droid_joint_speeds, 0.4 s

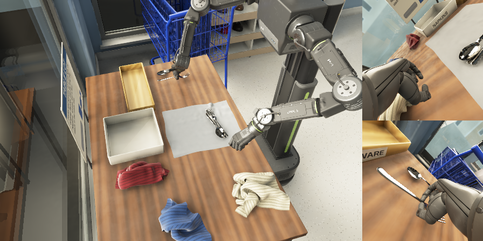R joints 84 15 -133 73 77 -78 154, 530 -205 829, 0 0 -100, 6 -100 0, 0, tips 14 31 90, 16 45 92, 5 37 54, -8 34 49, -18 33 45. L joints -7 89 -35 120 21 -33 71, 391 382 878, 0 0 -100, -100 -1 0, 8, tips 15 -25 90, 15 -54 92, 6 -37 62, -8 -34 55, -18 -32 50. Torso joints 797. Base. Camera 791 1087 1906, -14 -66 -74, -97 25 -3

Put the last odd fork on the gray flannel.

[0.03, -0.03, 0.02, 0.05, 0.00, -0.04, 0.01, 1.00, 0.003, 0.001, 0.001, 0.002, 0.001, 0.000, 0.000, 0.002, 0.000, 0.000, 0.000, 0.000, -0.001, 0.003, -0.002, 0.00, 0.00, 0.00, 0.00, 0.00, 0.00, 0.00, 0.90, 0.000, 0.000, 0.000, 0.000, 0.000, 0.000, 0.000, 0.000, 0.000, 0.000, 0.000, 0.000, 0.000, 0.000, 0.000, 0.000, 0.000, 0.000, 0.000]
